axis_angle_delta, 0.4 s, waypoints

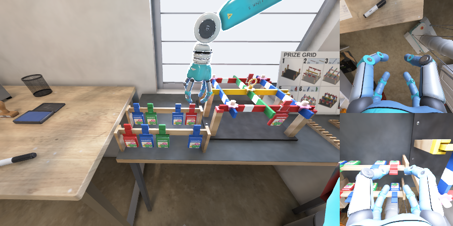R 437 -340 904, -1 2 -100, -98 -21 1, 48, tips 0 -31 123, 31 0 123, 0 31 123, -31 0 123. L 366 283 1082, 0 0 -100, 6 -100 0, 48, tips 0 31 123, 31 0 123, 0 -31 123, -31 0 123. Base. Head -32 38. Camera 149 -46 1139, 67 -42 -62, -53 -85 0

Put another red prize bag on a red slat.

right position: 0.3 0.4 -1.0; gripper: 3.9; thumb: 0.0 0.5 0.0; index: -0.4 0.0 0.0; middle: 0.0 -0.4 0.0; ring: 0.5 0.0 0.0
left position: 0.0 0.0 0.0; gripper: 4.8; thumb: 0.0 0.0 0.0; index: 0.0 0.0 0.1; middle: 0.0 0.0 0.0; ring: 0.0 0.0 0.0
